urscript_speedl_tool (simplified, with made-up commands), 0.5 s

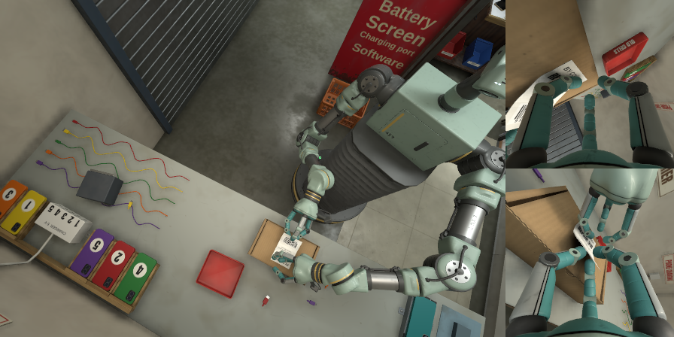R 178 893 32, -45 26 -86, -83 -48 29, 13, tips 0 -15 147, 13 7 146, -13 7 147. L 120 897 -59, -70 70 14, -28 -9 -96, 28, tips 0 23 147, 19 -12 146, -19 -11 147. Base. Camera 1857, 3 95 32, 100 -3 0

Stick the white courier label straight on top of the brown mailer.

right: speedl(in_tool([-0.009, 0.004, -0.107, 0.00, 0.00, 0.00]), a=5)
right: rq_move(190)
right: set_thumb([0.000, -0.023, 0.000])
right: set_index([0.020, 0.012, 0.000])
right: set_middle([-0.020, 0.010, 0.000])
left: speedl(in_tool([-0.019, -0.046, -0.030, 0.00, 0.00, 0.00]), a=5)
left: rq_move(188)
left: set_thumb([0.000, 0.000, 0.000])
left: set_index([0.002, 0.000, 0.000])
left: set_middle([0.000, 0.000, 0.000])
set_base([0.000, 0.000, 0.000])
